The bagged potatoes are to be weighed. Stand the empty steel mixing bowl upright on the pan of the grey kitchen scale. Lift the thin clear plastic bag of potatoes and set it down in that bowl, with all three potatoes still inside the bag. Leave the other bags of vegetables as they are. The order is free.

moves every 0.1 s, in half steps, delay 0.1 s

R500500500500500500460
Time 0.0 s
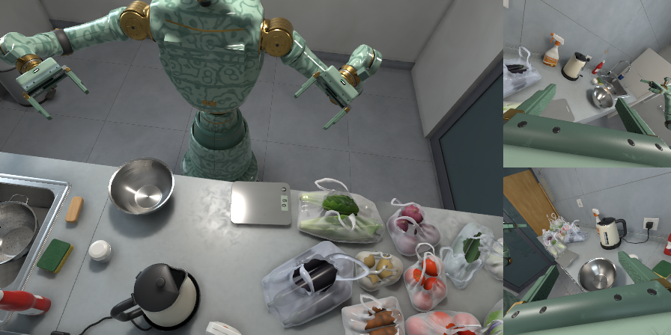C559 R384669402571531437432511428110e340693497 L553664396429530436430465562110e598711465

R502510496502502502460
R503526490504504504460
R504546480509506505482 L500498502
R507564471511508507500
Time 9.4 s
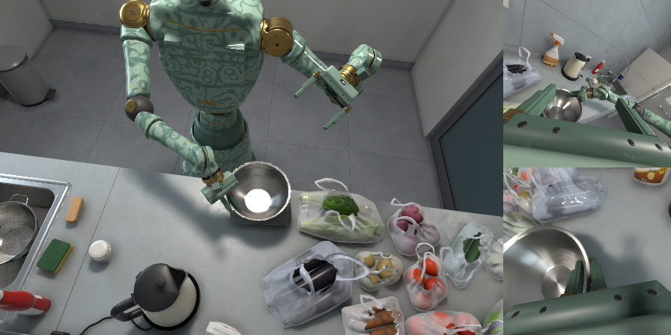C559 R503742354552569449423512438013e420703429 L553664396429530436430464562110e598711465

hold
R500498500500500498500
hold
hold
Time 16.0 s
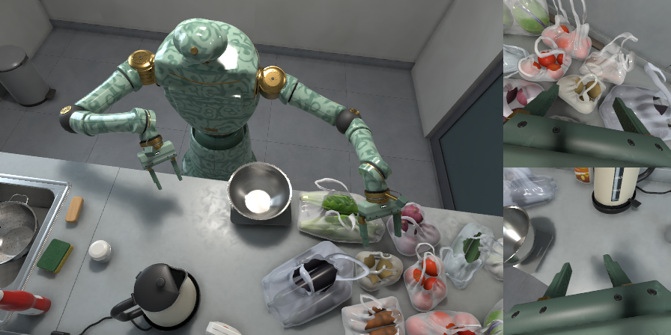C559 R449728373534574442414500450059e365711423 L614725326522564427404500472100e602716435

hold
hold
R498500502 L503512490
L506522477
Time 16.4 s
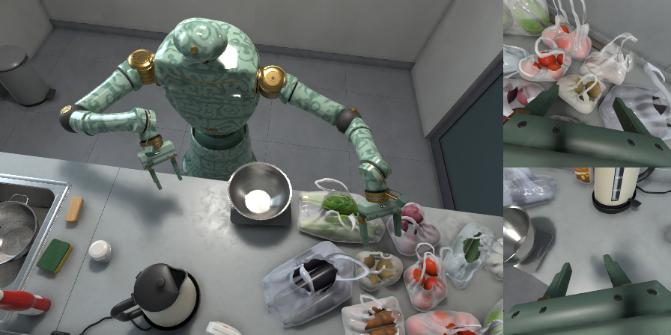C559 R449729373534575442414500450059e364712423 L614726326522564427404500472100e602716434

R500500500 L509536463
L510544453
L509546451498500500500
L510544455
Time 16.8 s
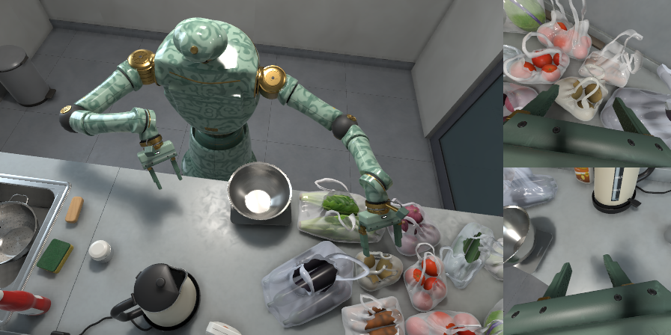C559 R449729373534575443414500450059e364712423 L616734317521565427404500472100e596720426

L509536463
L507530469500500500500
L506524475
L504518480
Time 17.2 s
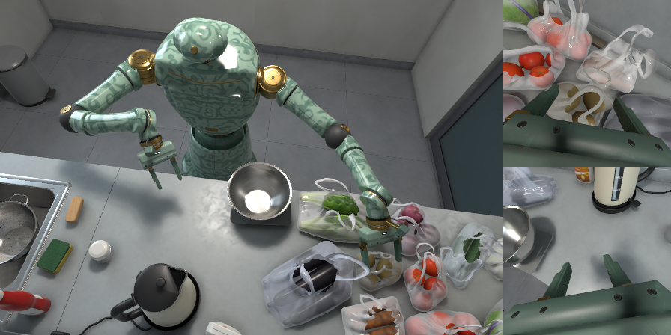C559 R449729373534575442414500450059e364712423 L618742309521565427404500472100e590721418

L503508490
L500502498
hold
hold
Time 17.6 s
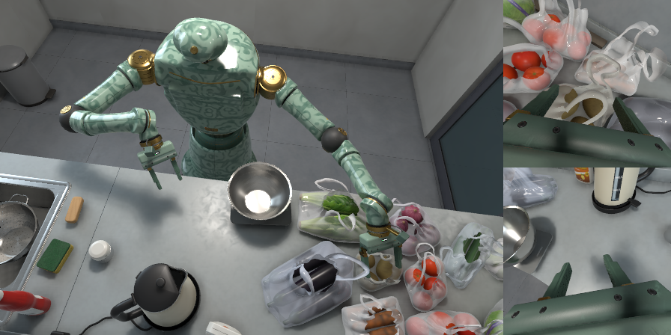C559 R449729373534575443414500450059e364712423 L618744307521564426404500472100e588721417

hold
L500500502500500500460
L500500502500500500460
L500498500500500500460
L500498500500500500490
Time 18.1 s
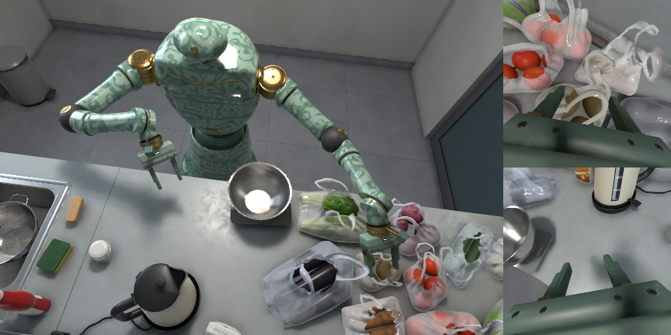C559 R449729373534575443414500450059e364712423 L618744307521564427404500472060e588721417

L500498502500500500490
L500498502500500500490
L500498502500500500490
L500498500500500500490
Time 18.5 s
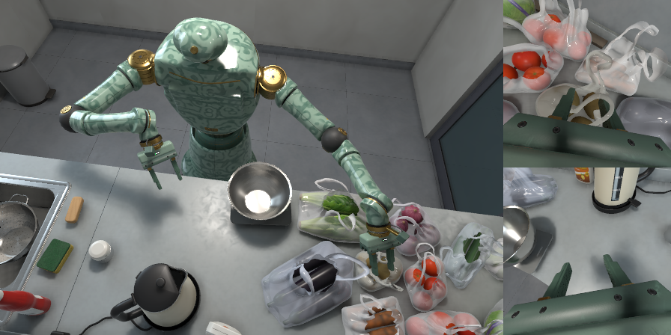C559 R449729373534575443414500450059e364712423 L618744307521564427404500472038e588721417

L500500502500500500490
L498498502500500500490
L500498502498500500490
L500498500498500500490
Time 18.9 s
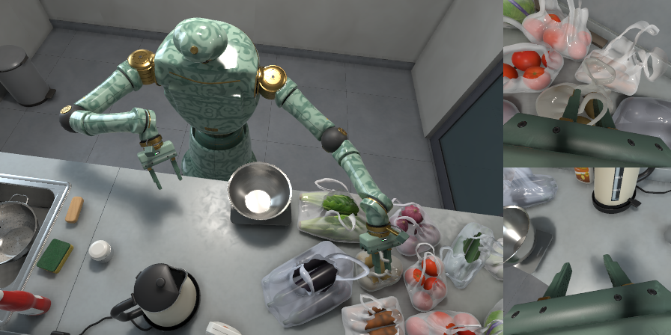C559 R449729373534575443414500450059e364712423 L618744307521564427404500472018e588721417

L500500500500500500491
L500498502500500500493
L500498502500500500495
hold
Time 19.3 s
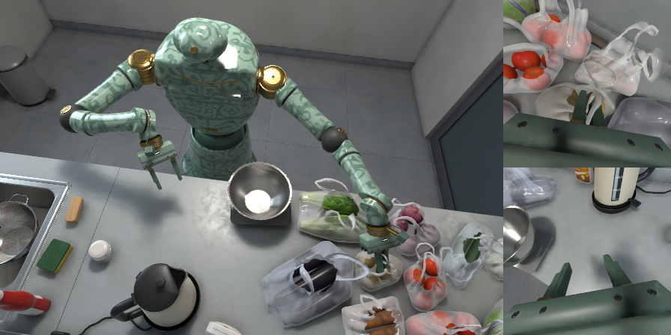C559 R449729373534575443414500450059e364712423 L618744307521564426404500472002e588721417

hold
hold
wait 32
L500496502
L500488502
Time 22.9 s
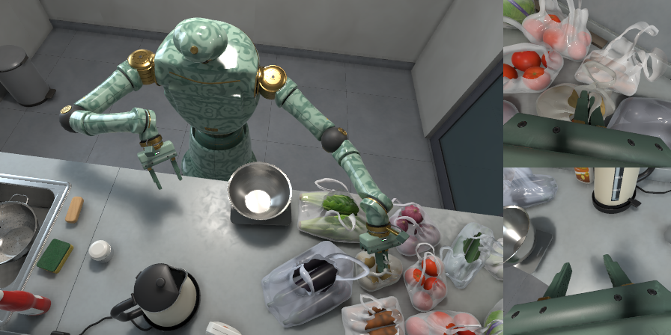C559 R449729373534575443414500450059e364712423 L618744307521564426404500472002e588721417

L498476502
L498464502
L498452504
L496440504
